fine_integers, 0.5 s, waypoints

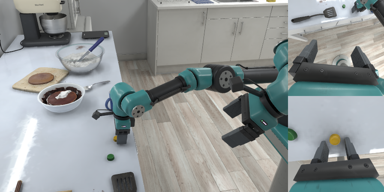R 854 -6 15, 9 1 -100, 6 -100 0, 46. L 584 319 299, 57 -33 -75, -37 -92 12, 94. Camera 860 800 691, -10 -85 -52, -99 12 1
85402,-575,1463,-31327,-972,-1460,4585,58410,31858,29916,26938,-4545,9577,9400

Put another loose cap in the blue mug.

85401,-542,1532,-31323,-974,-1482,2285,58406,31866,29919,26938,-4543,9578,9400
